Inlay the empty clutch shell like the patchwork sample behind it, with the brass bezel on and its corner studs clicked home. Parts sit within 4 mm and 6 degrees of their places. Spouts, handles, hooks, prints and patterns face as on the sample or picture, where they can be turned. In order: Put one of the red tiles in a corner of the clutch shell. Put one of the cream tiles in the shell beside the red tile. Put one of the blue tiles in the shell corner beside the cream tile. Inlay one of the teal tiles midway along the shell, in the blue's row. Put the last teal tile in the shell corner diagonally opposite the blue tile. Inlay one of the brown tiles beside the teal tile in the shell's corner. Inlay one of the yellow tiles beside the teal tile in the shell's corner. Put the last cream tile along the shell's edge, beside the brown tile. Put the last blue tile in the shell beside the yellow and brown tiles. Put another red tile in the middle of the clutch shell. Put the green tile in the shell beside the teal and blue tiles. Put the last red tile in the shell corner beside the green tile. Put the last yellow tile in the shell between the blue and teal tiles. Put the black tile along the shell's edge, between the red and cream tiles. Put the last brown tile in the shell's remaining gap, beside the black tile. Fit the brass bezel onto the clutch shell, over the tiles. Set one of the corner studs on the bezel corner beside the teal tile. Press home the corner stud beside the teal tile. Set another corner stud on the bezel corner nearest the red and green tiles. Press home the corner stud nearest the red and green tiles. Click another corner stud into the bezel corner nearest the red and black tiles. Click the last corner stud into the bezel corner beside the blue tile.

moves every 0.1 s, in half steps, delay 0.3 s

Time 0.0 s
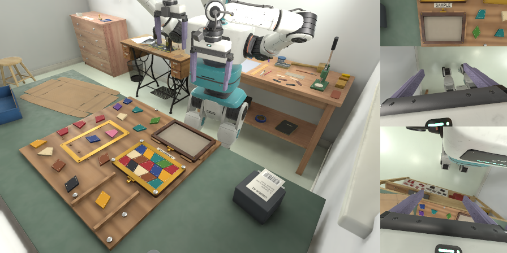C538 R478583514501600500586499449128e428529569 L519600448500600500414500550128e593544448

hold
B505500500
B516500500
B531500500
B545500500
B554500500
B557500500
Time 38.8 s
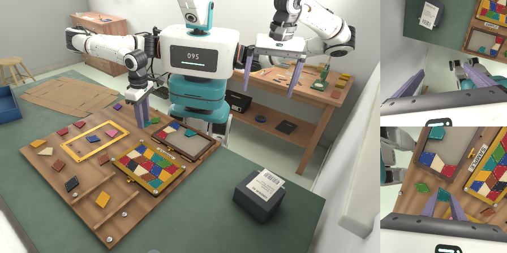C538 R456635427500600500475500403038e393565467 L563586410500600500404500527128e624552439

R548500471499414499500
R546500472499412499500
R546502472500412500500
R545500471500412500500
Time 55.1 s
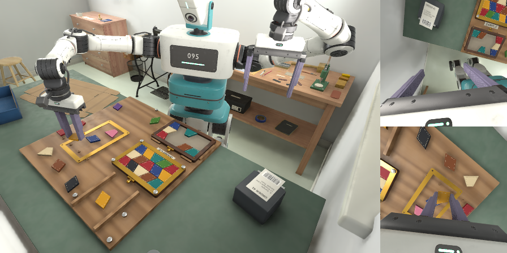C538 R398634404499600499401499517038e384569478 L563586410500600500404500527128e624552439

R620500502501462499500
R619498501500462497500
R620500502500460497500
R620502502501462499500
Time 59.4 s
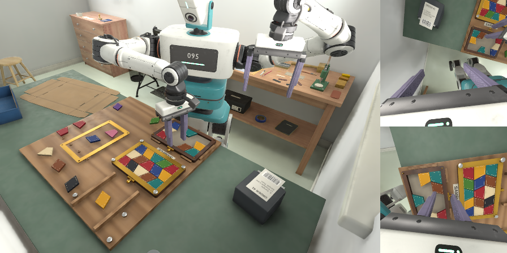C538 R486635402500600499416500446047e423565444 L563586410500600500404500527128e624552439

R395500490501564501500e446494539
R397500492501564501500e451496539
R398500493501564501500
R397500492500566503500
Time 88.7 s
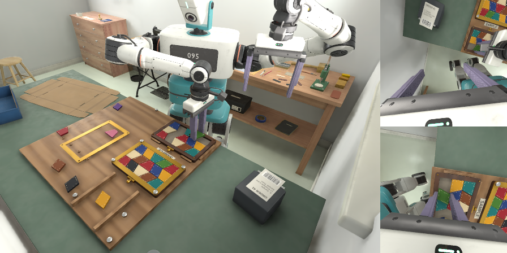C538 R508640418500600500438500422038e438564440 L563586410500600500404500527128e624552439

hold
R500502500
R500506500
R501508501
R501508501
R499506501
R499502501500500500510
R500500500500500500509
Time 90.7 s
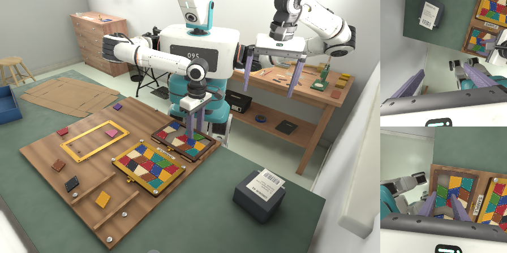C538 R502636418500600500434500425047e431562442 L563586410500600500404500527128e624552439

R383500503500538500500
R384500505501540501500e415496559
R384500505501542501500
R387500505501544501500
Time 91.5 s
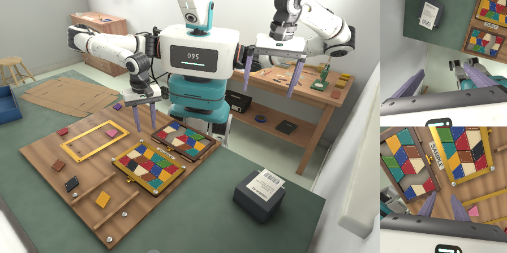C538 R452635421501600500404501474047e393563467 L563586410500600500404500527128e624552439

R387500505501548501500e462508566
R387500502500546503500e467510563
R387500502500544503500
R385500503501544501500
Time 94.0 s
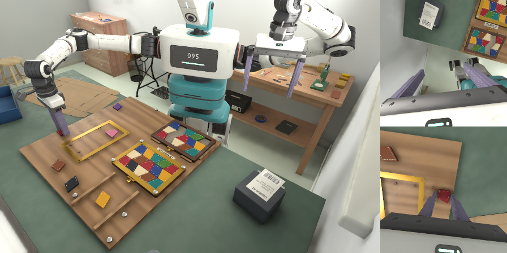C538 R371644425500600500424500565044e376574499 L563586410500600500404500527128e624552439

hold
hold
hold
R504478499500500500497
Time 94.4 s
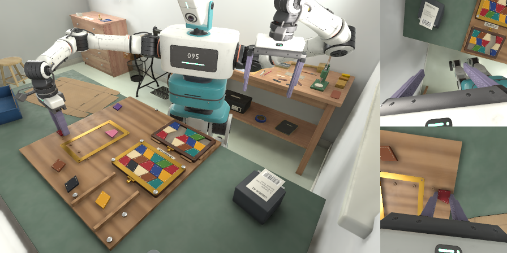C538 R371645425500600500424500565038e376574499 L563586410500600500404500527128e624552439

R516460498500496500500
R548454496500488500500
R582460496500482500500
R605474493500474500500e507480484
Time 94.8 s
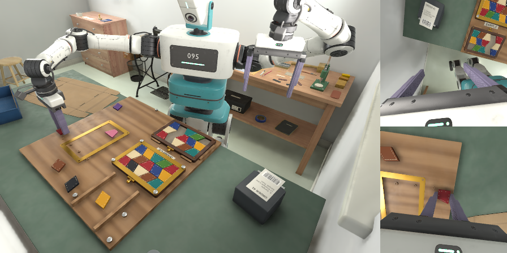C538 R372641424500600500423500564038e376574499 L563586410500600500404500527128e624552439

R613490492501470499500e511478472
R616498492501466499500
R616500492500464497500
R613500492500462497500
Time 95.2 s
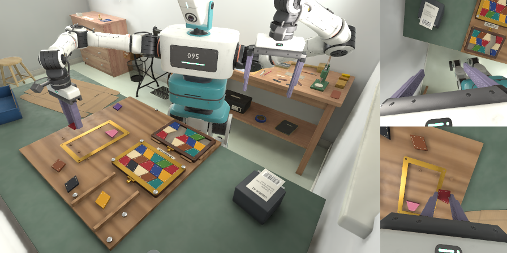C538 R390634423499600500414499551038e377570498 L563586410500600500404500527128e624552439

R613500492500460497500
R613500492501458499500
R613502492501458499500e534478441
R612502491499458499500
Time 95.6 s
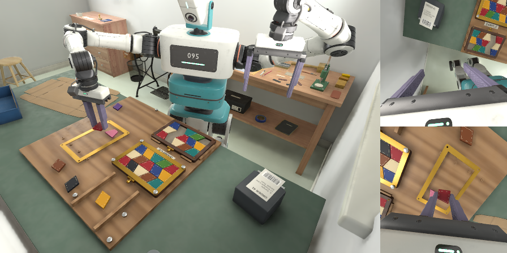C538 R415634421499600500403499526038e380567489 L563586410500600500404500527128e624552439

R609500491499458499500
R610500492501456499500
R610500492501456499500
R612500491499458499500
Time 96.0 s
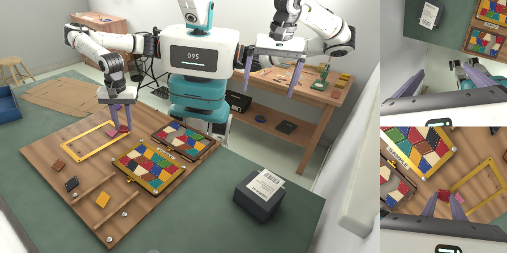C538 R440634419499600500400499494038e387563475 L563586410500600500404500527128e624552439

R613500492499458499500
R613498492500460497500e578492442
R613498492500462497500
R613500492499462499500
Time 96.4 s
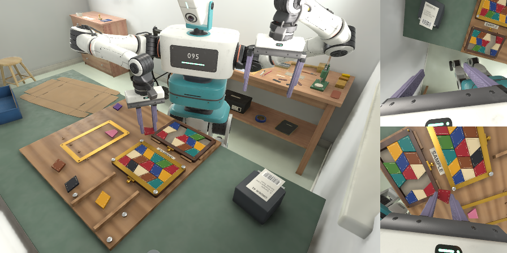C538 R464635416499600500408499462038e400562460 L563586410500600500404500527128e624552439

R614502491499464499500
R614502491499470499500
R612502491499474499500
R597510494499478499500
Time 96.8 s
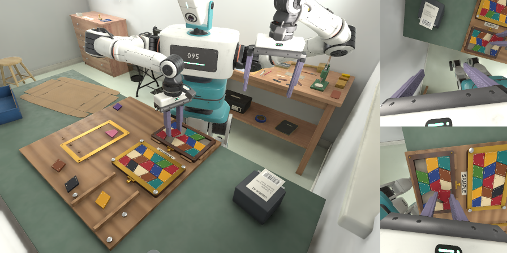C538 R489634414500600500423500437038e419561447 L563586410500600500404500527128e624552439

R578518494499484499500
R545522496499492499500
R518522498
R504514499
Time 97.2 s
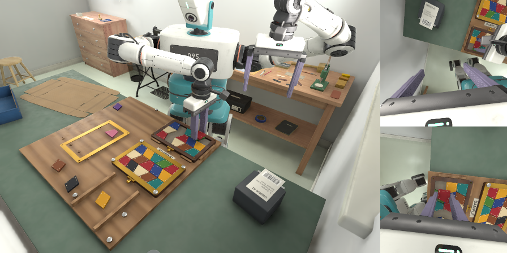C538 R513637412500600500437500422038e443564439 L563586410500600500404500527128e624552439

hold
hold
hold
hold
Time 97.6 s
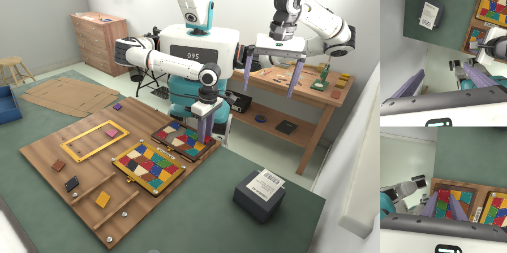C538 R516640412500600500438500422038e446565439 L563586410500600500404500527128e624552439

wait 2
R499502501
R499506501
R500508500
R500508500
R500506500
R500504500500500500510
R501500499500500500509
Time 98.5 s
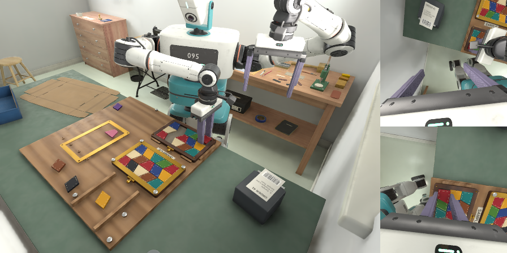C538 R515641412500600500438500422038e445566438 L563586410500600500404500527128e624552439

hold
hold
hold
hold
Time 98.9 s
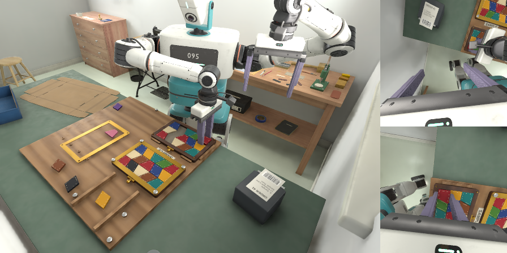C538 R515641412500600500438500422038e446566438 L563586410500600500404500527128e624552439

hold
hold
R493480499
R480462495500502500500
R445460485
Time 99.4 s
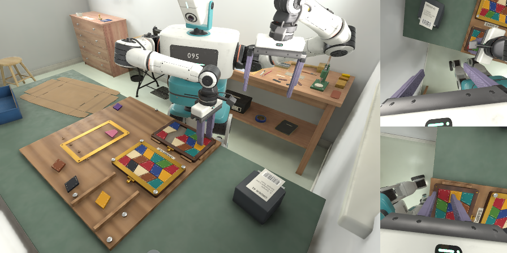C538 R516641412500600500438500422047e446566438 L563586410500600500404500527128e624552439

R408472478501504501500
R388484472501506499500
R381494471501508499500
R379500470501508501500e416500530
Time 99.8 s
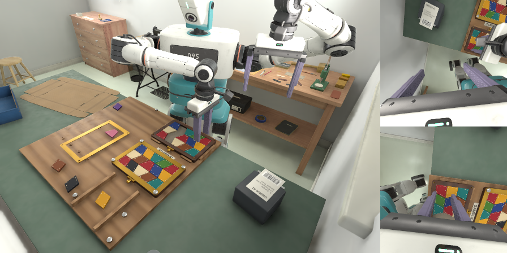C538 R510635411500600499437499422047e441563440 L563586410500600500404500527128e624552439

R379502470500508503500
R379500470500508500500
R379500470500510500500
R379500470500510503500
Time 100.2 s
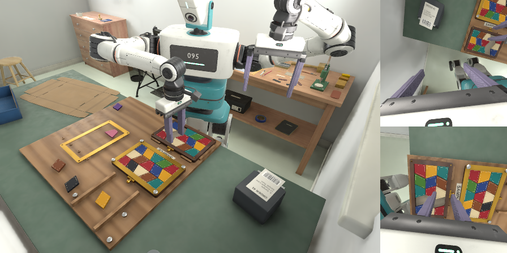C538 R481633404500600500432500426047e417563447 L563586410500600500404500527128e624552439

R381500471500510503500
R382500470501510501500
R379500470500510500500
R379502470500510500500
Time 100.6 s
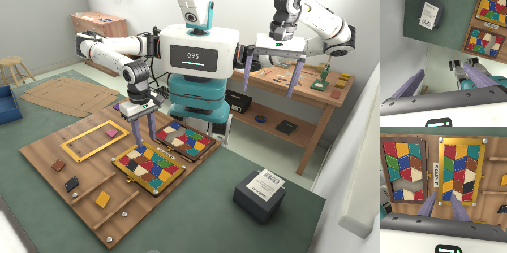C538 R455633398500600500427500431047e404566455 L563586410500600500404500527128e624552439

R381500471499508501500
R382500470500508503500e487502513
R381500468500508503500e497502503
R381500468499508501500e501504499
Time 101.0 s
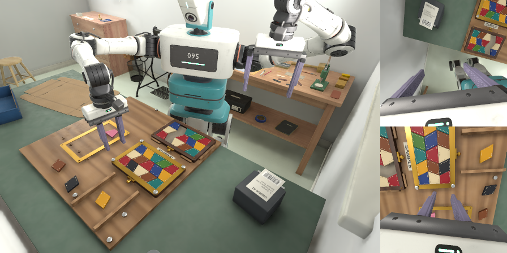C538 R428633392501600500422501437047e397569461 L563586410500600500404500527128e624552439

R384500471499506501500e508512489
R398498473499504501500e519508477
R418500476499504501500e526510473
R445500483
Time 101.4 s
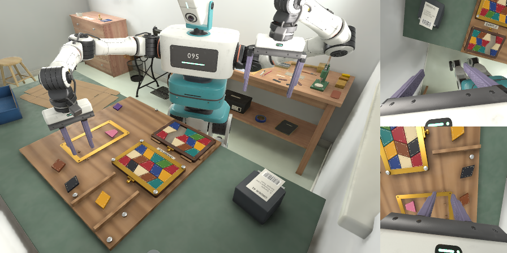C538 R402633386501600500419501441047e397570460 L563586410500600500404500527128e624552439

R466500489
R484500493
hold
hold
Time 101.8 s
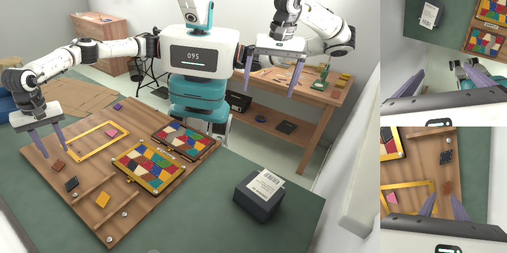C538 R386633383501600500418501443047e401572456 L563586410500600500404500527128e624552439

hold
B500500501
B500500509
B500500524
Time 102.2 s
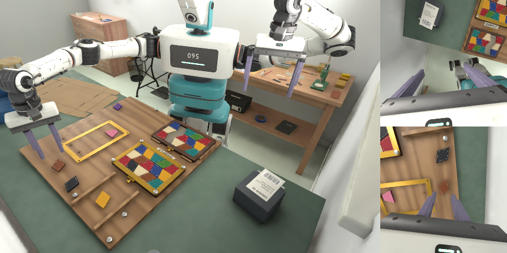C538 R384633382500600500418500443047e402572455 L563586410500600500404500527128e624552439

B500500542
R504498499 L504500501 B500500555
R504500499 B500500563
R503500497 B500500566
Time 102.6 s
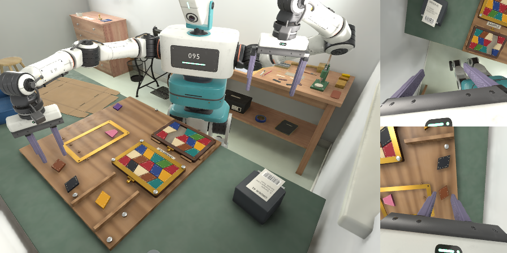C538 R390633376500600499421500439047e404572451 L567586413500600500402500522128e626552442

B500500563
R500500500 B500500555
B500500542
R497500500500500500500 B500500526
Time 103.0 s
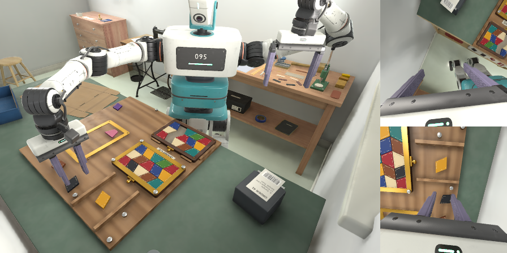C538 R419633355500600500434500425047e417572432 L585586425500600500400500503128e637552464

R494500500 L499500499
L497500497
hold
hold
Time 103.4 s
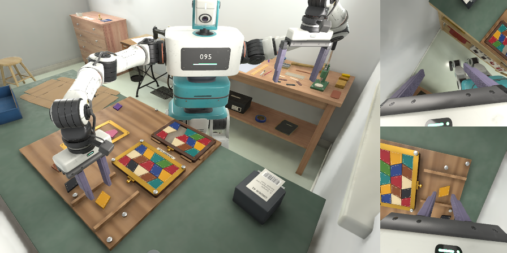C538 R436633345500600500442500418047e429572420 L594586434500600500400500492128e642552482

hold
R504516499
R507530496500498500500
R506532497
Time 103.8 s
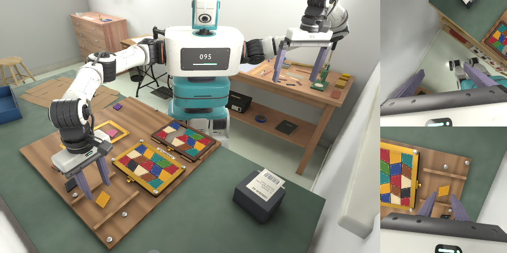C538 R435633346500600500442500419047e428572420 L594586433500600500400500492128e642552481

R503524500
R500514500
hold
hold
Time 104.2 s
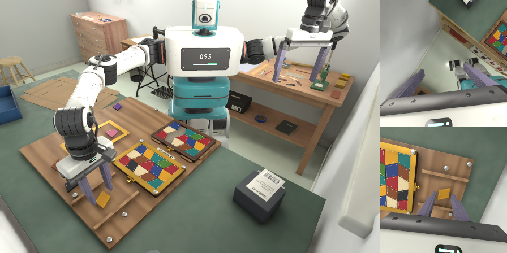C538 R437639345500600500443500418047e429574420 L594586433500600500400500492128e642552481

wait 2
R500510500500502500497
R500520497
R499522499
R501518499
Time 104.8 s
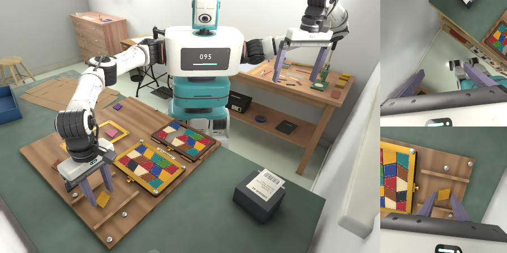C538 R437640345500600500443500418047e428575420 L594586433500600500400500492128e642552481

R500510500
hold
hold
R500500500500500500492
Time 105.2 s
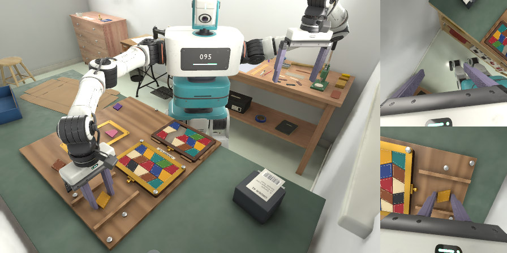C538 R437644345500600500442500419047e428577420 L594586433500600500400500492128e642552481

hold
hold
hold
R503478503500500500497
